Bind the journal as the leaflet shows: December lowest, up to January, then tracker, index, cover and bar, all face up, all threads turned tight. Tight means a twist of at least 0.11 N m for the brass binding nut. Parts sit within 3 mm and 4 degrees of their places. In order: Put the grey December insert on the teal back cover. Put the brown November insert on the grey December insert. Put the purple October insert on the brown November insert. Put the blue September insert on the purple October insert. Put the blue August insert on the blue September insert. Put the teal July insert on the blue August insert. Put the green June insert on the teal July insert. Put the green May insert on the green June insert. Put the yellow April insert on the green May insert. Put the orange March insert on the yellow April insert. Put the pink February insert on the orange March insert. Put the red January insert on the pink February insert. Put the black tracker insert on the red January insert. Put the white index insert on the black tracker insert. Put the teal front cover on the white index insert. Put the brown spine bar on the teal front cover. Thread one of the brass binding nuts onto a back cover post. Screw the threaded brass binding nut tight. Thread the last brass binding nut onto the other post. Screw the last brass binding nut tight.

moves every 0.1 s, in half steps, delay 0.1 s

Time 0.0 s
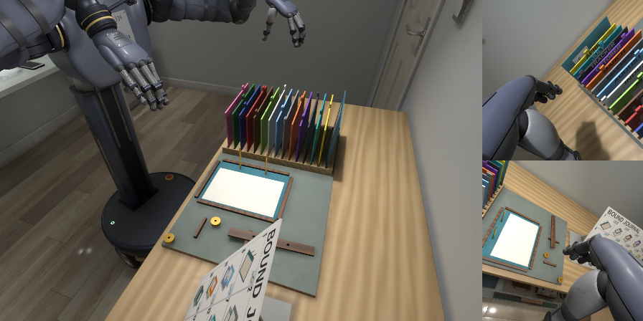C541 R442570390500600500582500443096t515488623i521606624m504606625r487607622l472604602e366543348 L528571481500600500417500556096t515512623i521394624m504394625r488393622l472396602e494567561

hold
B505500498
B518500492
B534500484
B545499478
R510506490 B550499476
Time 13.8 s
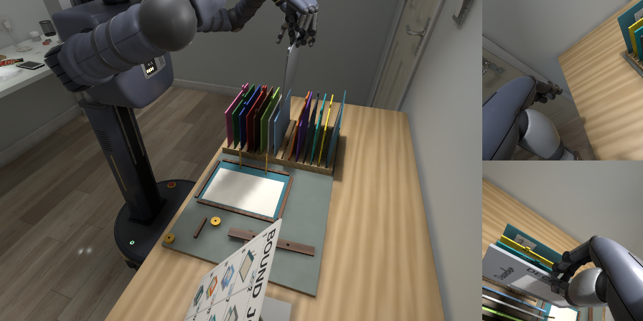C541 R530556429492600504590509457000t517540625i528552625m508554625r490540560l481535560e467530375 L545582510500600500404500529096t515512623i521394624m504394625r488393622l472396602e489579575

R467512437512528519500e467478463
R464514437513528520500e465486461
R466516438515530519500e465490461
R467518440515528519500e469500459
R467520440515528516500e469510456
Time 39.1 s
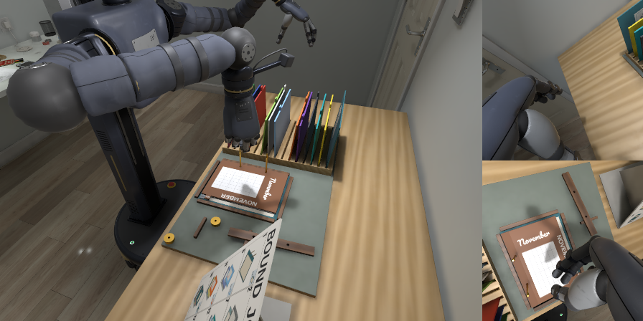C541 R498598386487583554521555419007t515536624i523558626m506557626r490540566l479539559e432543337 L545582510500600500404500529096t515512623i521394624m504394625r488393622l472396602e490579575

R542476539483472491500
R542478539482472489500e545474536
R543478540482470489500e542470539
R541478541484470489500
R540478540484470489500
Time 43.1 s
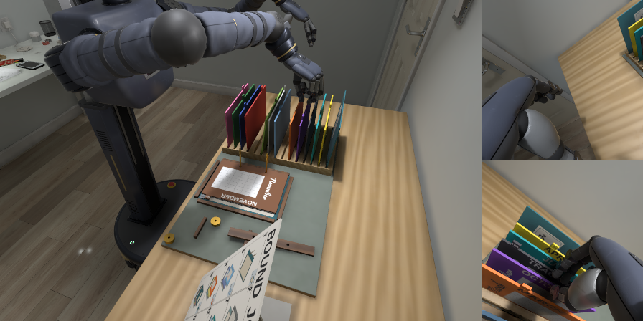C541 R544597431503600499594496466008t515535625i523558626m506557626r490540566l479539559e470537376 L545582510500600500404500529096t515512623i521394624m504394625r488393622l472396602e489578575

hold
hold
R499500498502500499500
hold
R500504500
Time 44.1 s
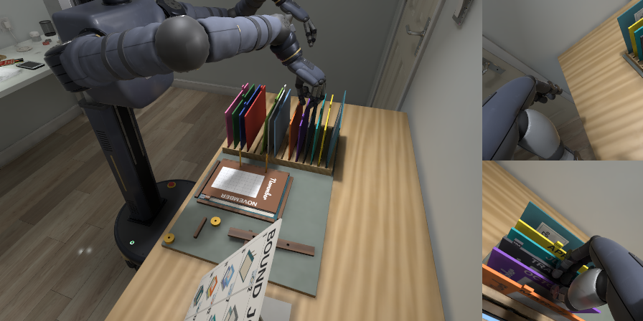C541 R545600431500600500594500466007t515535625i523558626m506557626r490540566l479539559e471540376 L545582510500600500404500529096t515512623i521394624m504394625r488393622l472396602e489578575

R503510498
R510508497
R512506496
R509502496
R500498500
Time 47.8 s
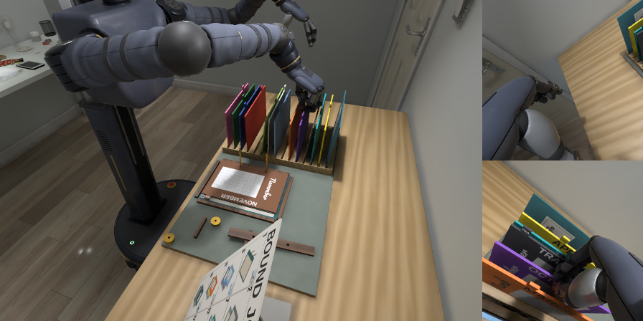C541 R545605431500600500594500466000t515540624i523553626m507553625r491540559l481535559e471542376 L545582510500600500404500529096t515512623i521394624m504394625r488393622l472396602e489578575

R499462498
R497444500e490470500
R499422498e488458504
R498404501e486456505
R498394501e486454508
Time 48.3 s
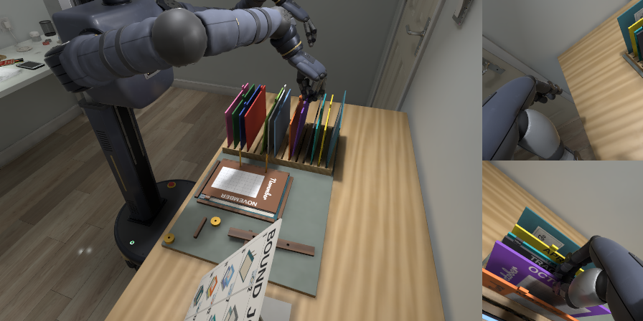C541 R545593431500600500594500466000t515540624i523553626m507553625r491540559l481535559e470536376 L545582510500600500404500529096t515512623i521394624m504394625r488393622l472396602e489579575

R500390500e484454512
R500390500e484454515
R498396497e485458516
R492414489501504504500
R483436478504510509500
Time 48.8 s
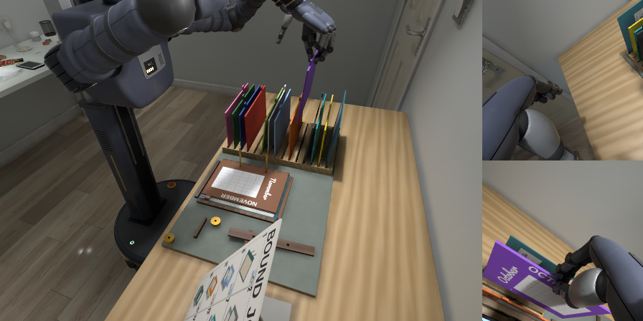C541 R544564430500600500594500466000t515540624i523553626m507553625r491540559l481535559e465524379 L545582510500600500404500529096t515512623i521394624m504394625r488393622l472396602e489578575

R474466462505518514500
R466492448508524517500
R461508442510528520500
R458514441513530520500e482504463
R458516441513530520500e480506460
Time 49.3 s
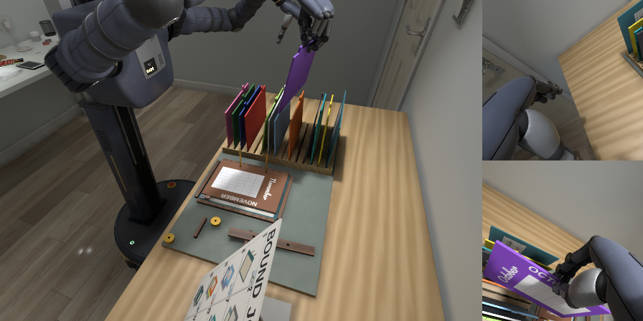C541 R536556420488599508586514450000t515540624i523553626m507553625r491540559l481535559e462521375 L545582510500600500404500529096t515512623i521394624m504394625r488393622l472396602e489579575

R457516440513528520500e477510457
R458518441515528519500e478516454
R460520440516528518500e474518452
R458520441518528517500e470518450
R457520440518528517500e467520450
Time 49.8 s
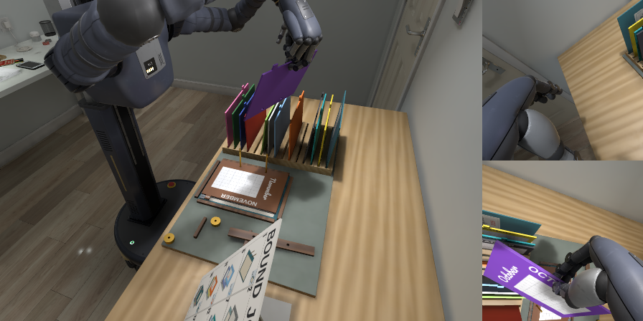C541 R525561405476593526565536433000t515540624i523553626m507553625r491540559l481535559e455524363 L545582510500600500404500529096t515512623i521394624m504394625r488393622l472396602e489578575

R457518440519528515500e464522449
R457518440519528515500
R455516441520528513500
R455518441518526511500
R455524441520526510500
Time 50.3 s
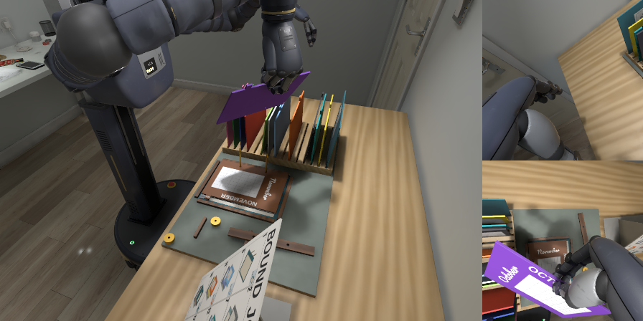C541 R513566390474583549540556427000t515540624i523553626m507553625r491540559l481535559e445531349 L545582510500600500404500529096t515512623i521394624m504394625r488393622l472396602e489578575

R454532439523528510500
R454544439524528509500
R454552439523528507500e429540456
R454552442522528506500
R455546444521528504500
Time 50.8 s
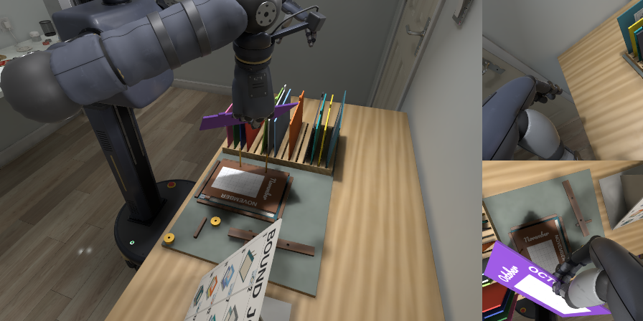C541 R502574376482570569519571433000t515540624i523553626m507553625r491540559l481535559e428542336 L545582510500600500404500529096t515512623i521394624m504394625r488393622l472396602e489578575

R457544447522528503500
R462542453524528502500
R472542466524528502500
R482542483523526500500
R491542494522528499500
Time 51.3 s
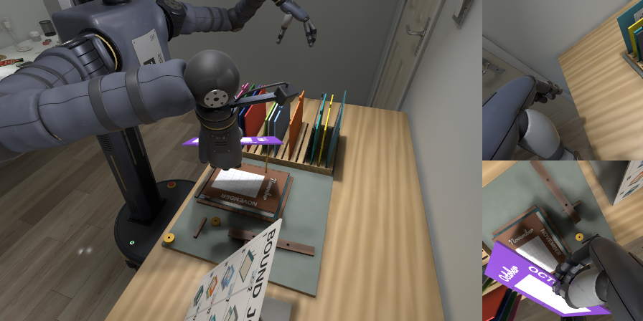C541 R491587363503551586499586449000t515540624i523553626m507553625r491540559l481535559e410552329 L545582510500600500404500529096t515512623i521394624m504394625r488393622l472396602e489578575

R496544498523528497500
R496548498524528495500
R496550498525526493500
R494554499527518492500
R497556500527512492500
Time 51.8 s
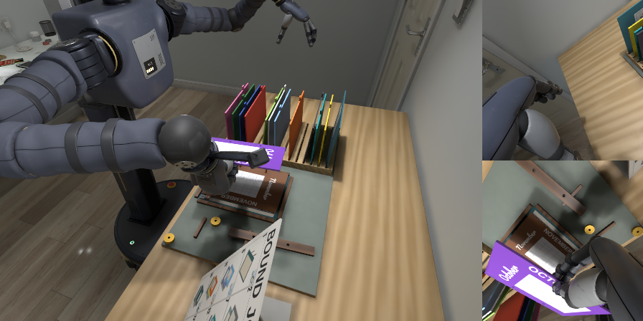C541 R490599362527531591492595470000t515540624i523553626m507553625r491540559l481535559e398559328 L545582510500600500404500529096t515512623i521394624m504394625r488393622l472396602e489578575

R500548500521506494500
R500534500514502495500
R500516500508500497500
hold
hold
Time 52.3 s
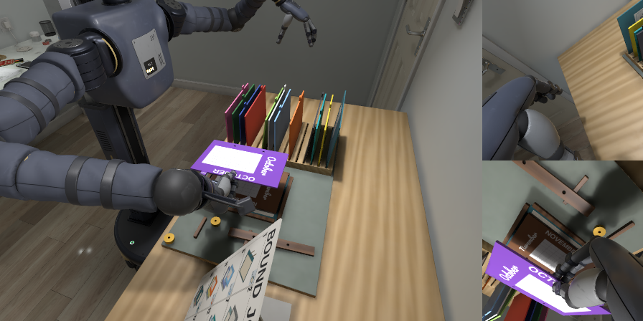C541 R490609362533514593496599487000t515540624i523553626m507553625r491540559l481535559e396563328 L545582510500600500404500529096t515512623i521394624m504394625r488393622l472396602e489578575

hold
R502506509499502498500
R503512518499504498500
R504516525499504498500
R506516528500504500500
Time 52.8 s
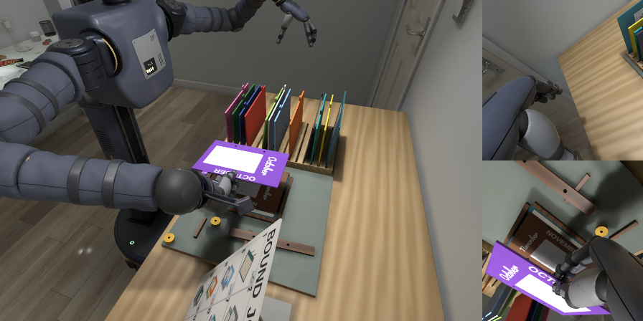C541 R491610364535514593496599487000t515540624i523553626m507553625r491540559l481535559e395563328 L545582510500600500404500529096t515512623i521394624m504394625r488393622l472396602e489578575

R507514525
R505512519500502500500
R503514510
R501516504
R500516500e506496498
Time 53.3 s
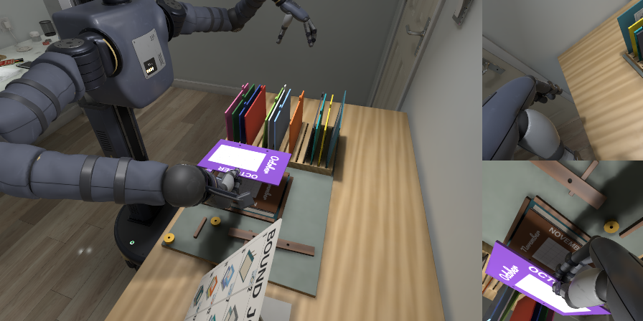C541 R492614369537514592496599487000t515540624i523553626m507553625r491540559l481535559e396564328 L545582510500600500404500529096t515512623i521394624m504394625r488393622l472396602e489578575

R500516500
R501512502
R500510500
R500504500
hold
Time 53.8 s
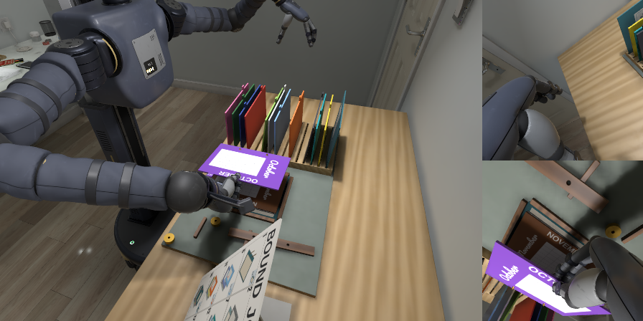C541 R493618369537514592496599487000t515540624i523553626m507553625r491540559l481535559e398564328 L545582510500600500404500529096t515512623i521394624m504394625r488393622l472396602e489579575

hold
hold
R500500503497498500500t502518493i498491497m499491496l500500501
R501502504494498502500t500499500i500499500m500499500l500501500
R502508506489498506500t500499500i500501500m500501500l501500500
R503516508483498508500t500498500i500503500m500503500l501500500
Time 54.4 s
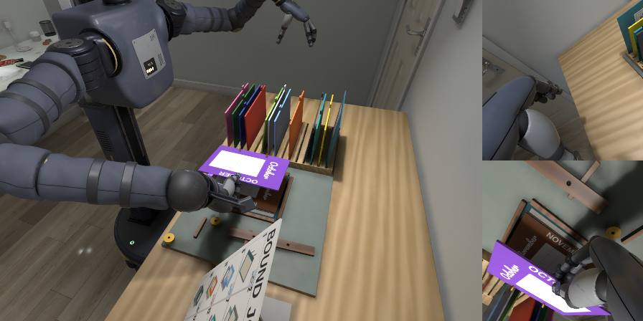C541 R493619370536516592495599484000t515539624i522554626m507553625r491540559l481535560e398564328 L545582510500600500404500529096t515512623i521394624m504394625r488393622l472396602e489579575

R503524508479498509500t500498500i500503500m500503500
R501530504479498509500
R500530500479498509500t500499500
R500528497479498509500i500500499
R500524497477500510500
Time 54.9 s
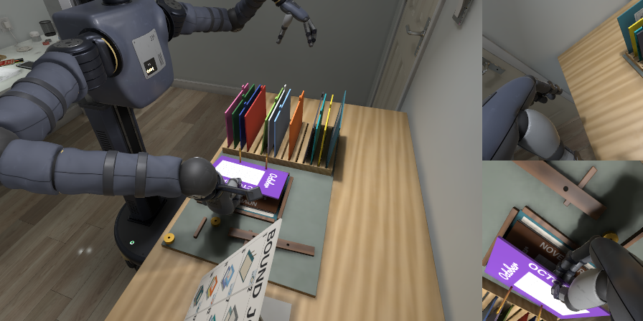C541 R493626370532535588489594467006t515536624i523557626m507557626r491540559l481535560e402563328 L545582510500600500404500529096t515512623i521394624m504394625r488393622l472396602e489579575

R498522497476500508500
R496518491480500507500
R495512486486500505500m500500499
R493506480
R491498479
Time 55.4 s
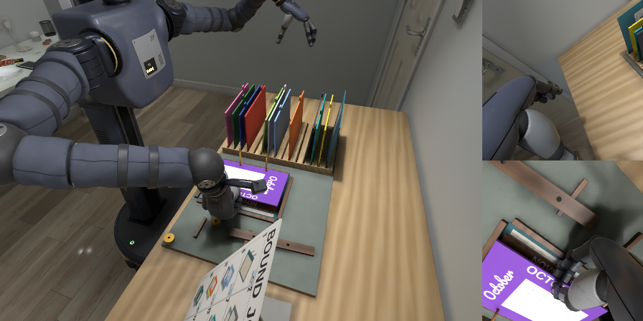C541 R492632368529552580482585451006t515536624i523557625m507557625r491540559l481535560e406562328 L545582510500600500404500529096t515512623i521394624m504394625r488393622l472396602e489579575

R491478482
R495462486i500501500m500501500r500500502l499501500
R497460492498500501500r500498503
R499466496i501501500r500498503l499502501
R499480498i501500500r499500502l500501500
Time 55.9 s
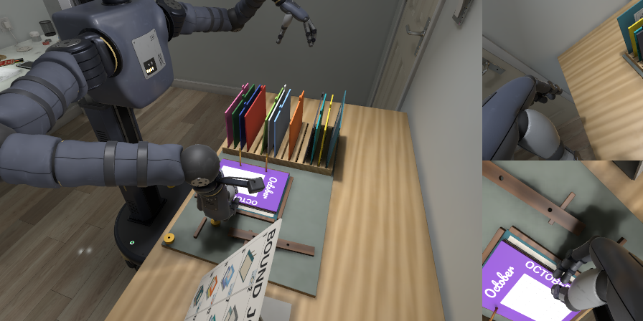C541 R491626364529553580482585450007t515536624i523558625m507558625r491540561l480536560e403561328 L545582510500600500404500529096t515512623i521394624m504394625r488393622l472396602e489579575

Rr500500502l500501500
Rr500500502l500501500
Rr500500502
R501500502t500499500l500501500
R502494506497496500500r500501501l500501500
R504484512494490499500r500501501e511488502
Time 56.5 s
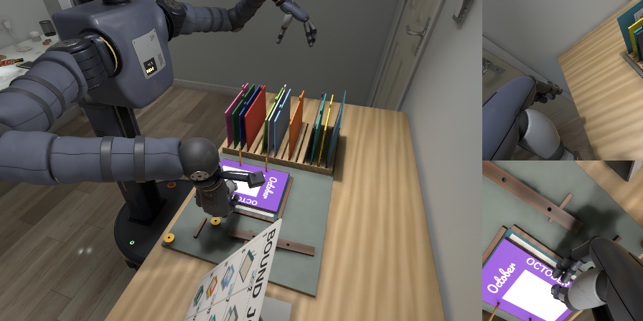C541 R490623364529554579482584450007t515536624i524558625m507558625r490539564l479538560e402561328 L545582510500600500404500529096t515512623i521394624m504394625r488393622l472396602e489579575

R507472522487484500500r500501501e525478503
R511462532483478501500e532480503
R513454540481472502500e542480506
R513454540478470501500
R513454540478470501500
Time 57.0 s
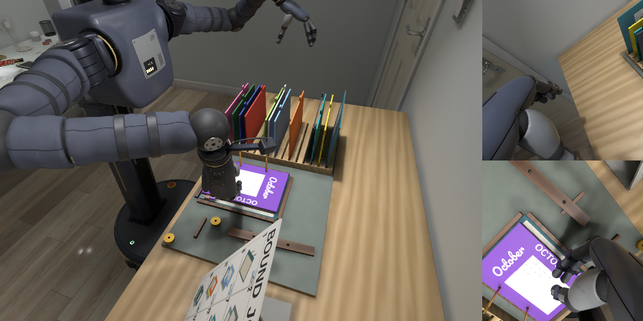C541 R492616370515563576491578438008t515535624i524558625m507558625r490540565l479539560e409556329 L545582510500600500404500529096t515512623i521394624m504394625r488393622l472396602e489578575

R513452543478472501500
R513452543478472501500
R513452543478470501500
R513454543480470500500
R511458544480472497500
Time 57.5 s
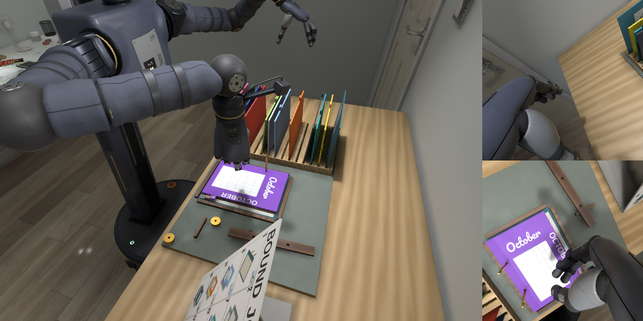C541 R495604381495578563510563423008t515535624i524558625m507558625r490540565l479539560e423548333 L545582510500600500404500529096t515512623i521394624m504394625r488393622l472396602e489578575

R508466547481472495500e542462526
R506470551482470493500
R506474554481470492500
R506476554483470491500
R504478552483470491500
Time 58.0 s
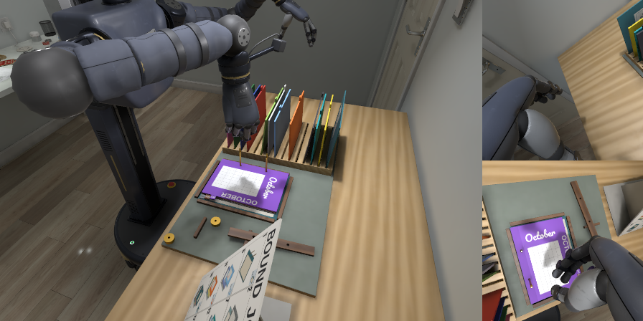C541 R497595393485588545534547419008t515535624i524558625m507558625r490540565l479539560e434539339 L545582510500600500404500529096t515512623i521394624m504394625r488393622l472396602e489578575

R504476552482470489500
R503476553483470488500
R504478555484470489500
R504480555484470489500e532470539
R506482558484470489500e531466541
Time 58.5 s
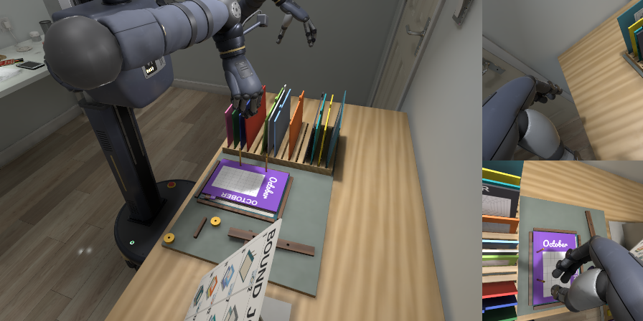C541 R498589407484595525560530426008t515535624i524558625m507558625r490540565l479539560e444532348 L545582510500600500404500529096t515512623i521394624m504394625r488393622l472396602e489578575

R505492566486470488500
R507504575488470487500
R507514582490470487500
R508520587492468486500
R508522590492468486500e546494563
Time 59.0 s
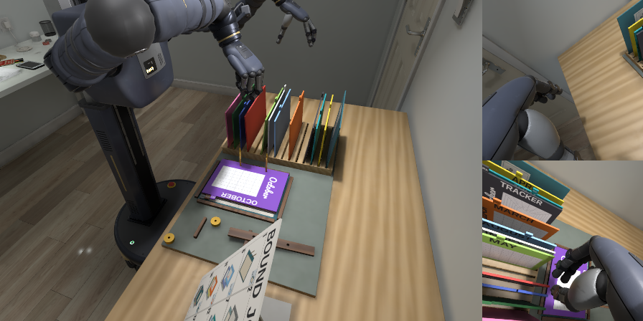C541 R500588425490599508581513443008t515535624i524558625m507558625r490540565l479539560e455526361 L545582510500600500404500529096t515512623i521394624m504394625r488393622l472396602e489578575

R508522587493470488500e542494566
R507524575494476489500
R508524560496482491500
R505520536
R503514518502496499500
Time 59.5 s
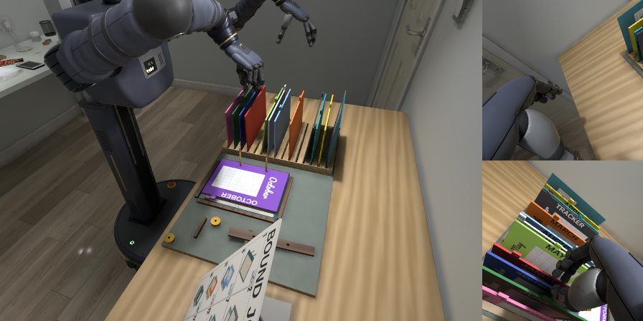C541 R503595446500600500594500465008t515535624i524558625m507558625r490540565l479539560e466526377 L545582510500600500404500529096t515512623i521394624m504394625r488393622l472396602e489578575

hold
R500502500
hold
hold
R502508499
R502516499
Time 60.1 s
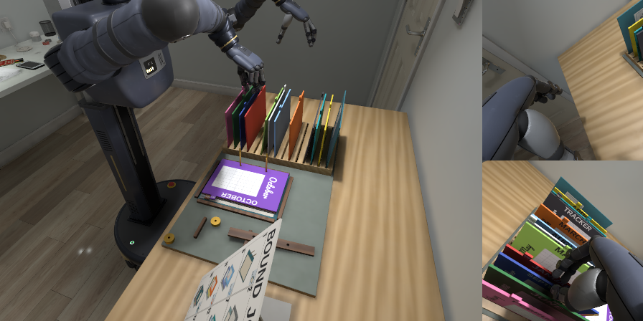C541 R503596448500600500594500466008t515535624i524558625m507558625r490540565l479539560e467527379 L545582510500600500404500529096t515512623i521394624m504394625r488393622l472396602e489578575

R500520500499502498500
R500518500
R500516500
R502514499
R509510496
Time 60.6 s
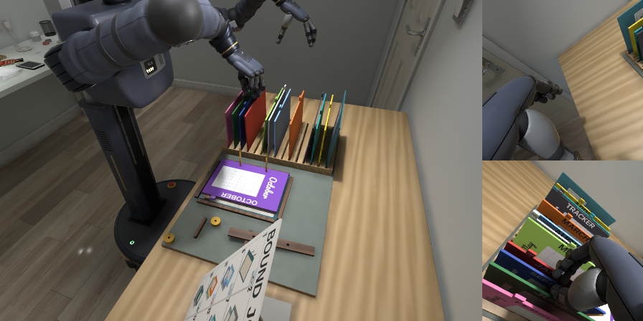C541 R504601448501600500594499466008t515535624i524558625m507558625r490540565l479539560e469530380 L545582510500600500404500529096t515512623i521394624m504394625r488393622l472396602e489578575

R515506494m499500501
R514502495
hold
R494498502
R484500505e498492504
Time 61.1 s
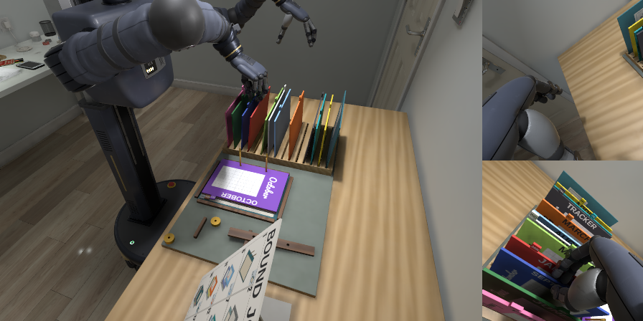C541 R506603447501600500594499466008t515535624i524558625m506558626r490540565l479539560e469531379 L545582510500600500404500529096t515512623i521394624m504394625r488393622l472396602e489578575

R488504504
R496508501
R498510501
R500510500
hold
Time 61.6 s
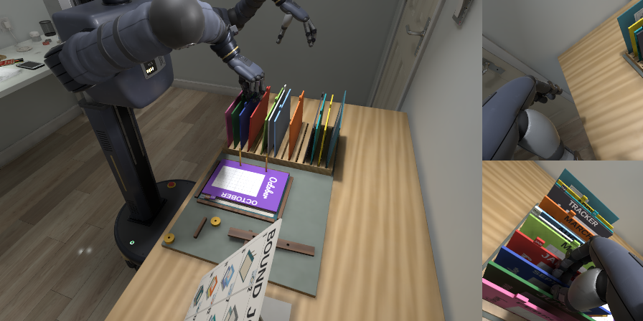C541 R504604448501600500594499466008t515535624i524558625m506558626r490540565l479539560e469531380 L545582510500600500404500529096t515512623i521394624m504394625r488393622l472396602e489579575

hold
hold
Rt500505500i500495500m500495500
hold
Rt500505500i500495500m500495500
Rt501506498i499497499m500497498
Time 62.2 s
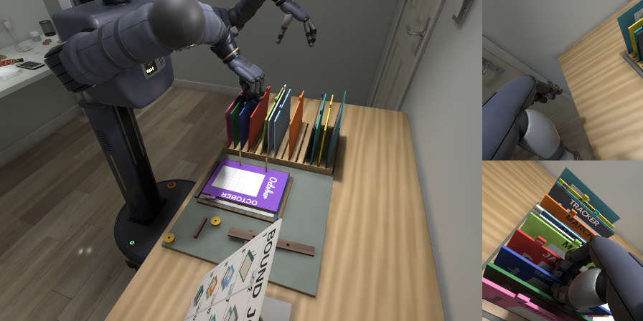C541 R504605448501600500594499466002t515538625i524555626m506555626r490540565l479539560e470531380 L545582510500600500404500529096t515512623i521394624m504394625r488393622l472396602e489579575

Rt502520492i498492496m500491495r500500498l500501498
Rt504531484i496486493m499485491r500500497l501500497
Rt505534481i496484492m498483490l501500497
Rt505533482i497483492r500500497l501500497
R497500500m499482490r500500497
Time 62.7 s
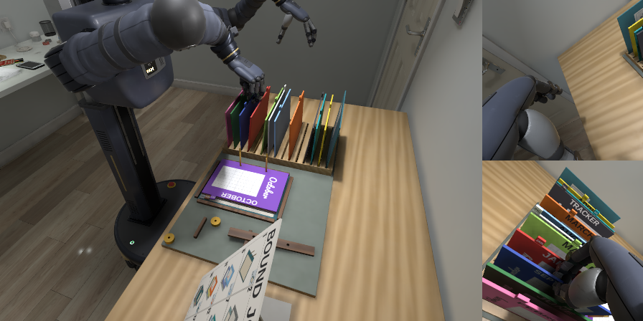C541 R504605448501600500594499466000t514541624i521554625m506554625r491540563l479539557e470531380 L545582510500600500404500529096t515512623i521394624m504394625r488393622l472396602e489579575

Ri501482492l500500497
Rm498483490r499500497
hold
Rt505533482i500483492r500501498l502498503
Rt504533482
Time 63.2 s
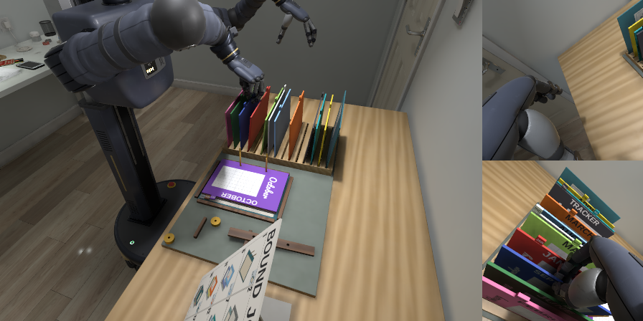C541 R504605448501600500594499466000t515540624i520553625m507553625r490540559l479539554e470531380 L545582510500600500404500529096t515512623i521394624m504394625r488393622l472396602e489579575

hold
Rl502498503
Rl502498503
Rl502498503
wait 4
R500490500
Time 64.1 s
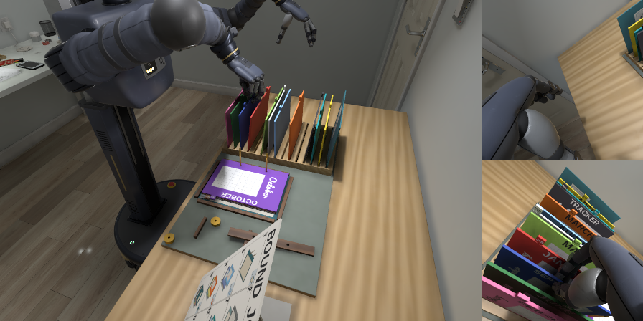C541 R504605448501600500594499466000t515540624i519553625m507553625r491541558l482534560e470531380 L545582510500600500404500529096t515512623i521394624m504394625r488393622l472396602e489579575

R500480500
R500462500
R498442501
R500420500e475458494
R500402500e470450493
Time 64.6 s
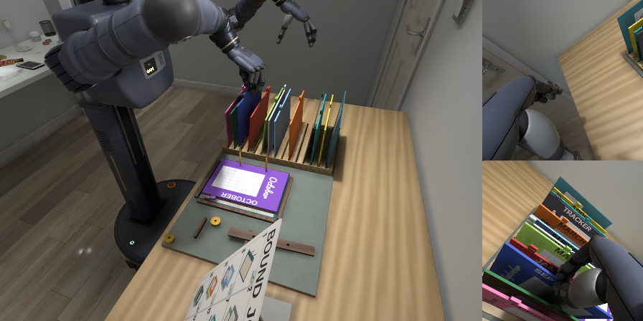C541 R504595448501600500594499466000t515541624i519553625m507553625r491541558l482534560e468528379 L545582510500600500404500529096t515512623i521394624m504394625r488393622l472396602e489579575

R498392501e468452494
R497388500e469454496
R499388498500500503500e469456499
R499394496e471462502
R498416481502506506500e475474494
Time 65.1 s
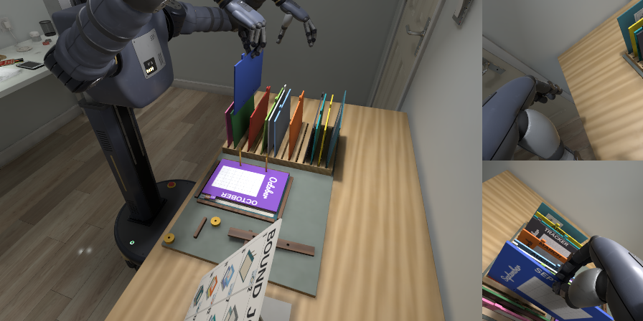C541 R504566448500600500594500466000t515541624i519553625m507553625r491541558l482534560e459515378 L545582510500600500404500529096t515512623i521394624m504394625r488393622l472396602e489578575

R498442464504514509500
R496472445508522514500
R495498431510528520500
R493512425511530522500
R493514425513530520500
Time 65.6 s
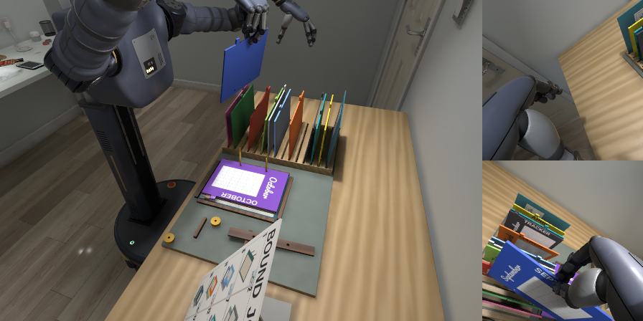C541 R503556437490599506587512452000t515541624i519553625m507553625r491541558l482534560e454513372 L545582510500600500404500529096t515512623i521394624m504394625r488393622l472396602e489578575

R493516425512530519500
R493518425513530518500e472524451
R493520425516530518500e470524450
R492520423516530518500
R492518423516530515500
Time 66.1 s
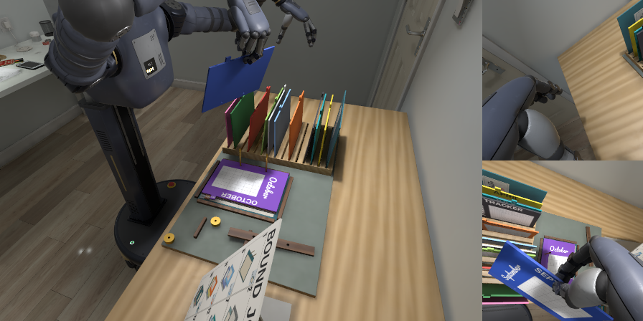C541 R500561416476593526564536432000t515541624i519553625m507553625r491541558l482534560e447520358 L545582510500600500404500529096t515512623i521394624m504394625r488393622l472396602e489579575

R490516424518530514500
R489516423518530514500
R489518423520530513500
R490520424521528511500
R490522424520528510500
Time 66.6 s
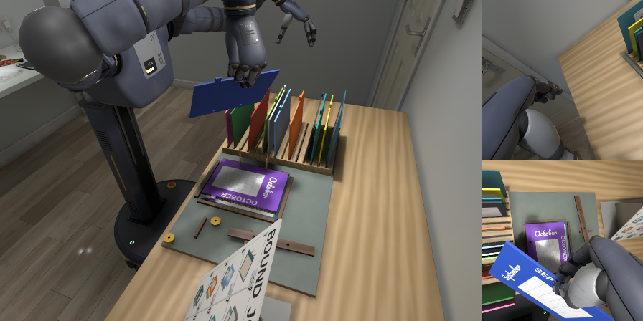C541 R497565396476583549538555426000t515541624i519553625m507553625r491541558l482534560e437530345 L545582510500600500404500529096t515512623i521394624m504394625r488393622l472396602e489578575

R489534423520530510500e449534463
R488544424522530509500
R488550424522530506500
R488552424521530504500
R487548427522530503500
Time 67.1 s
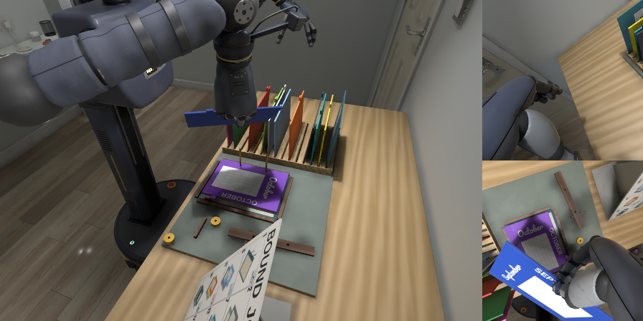C541 R495576376487570571514572432000t515541624i519553625m507553625r491541558l482534560e424541335 L545582510500600500404500529096t515512623i521394624m504394625r488393622l472396602e489578575

R488544431524530502500
R490542447524530502500
R491542469523530500500
R494544485523530497500
R495544496523530497500
